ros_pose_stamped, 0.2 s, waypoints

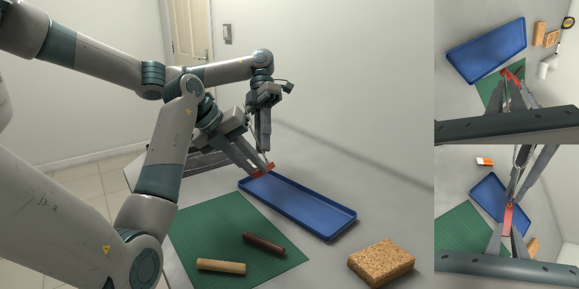R 599 32 130, 60 -10 -79, 63 -55 55, 21. L 652 100 147, -30 -60 -75, 13 -80 59, 16. Camera 320 -512 476, 29 86 -41, 94 -34 -6
right_pose: {position: {x: 0.5992, y: 0.0323, z: 0.1297}, orientation: {x: 0.841, y: 0.433, z: 0.259, w: 0.194}}
right_gripper: {position: 0.0208}
left_pose: {position: {x: 0.6520, y: 0.1004, z: 0.1475}, orientation: {x: 0.934, y: 0.016, z: -0.163, w: 0.317}}
left_gripper: {position: 0.0158}

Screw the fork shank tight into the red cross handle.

right_pose: {position: {x: 0.5992, y: 0.0323, z: 0.1299}, orientation: {x: 0.842, y: 0.432, z: 0.259, w: 0.194}}
right_gripper: {position: 0.0000}
left_pose: {position: {x: 0.6508, y: 0.1038, z: 0.1453}, orientation: {x: 0.848, y: 0.264, z: -0.233, w: 0.395}}
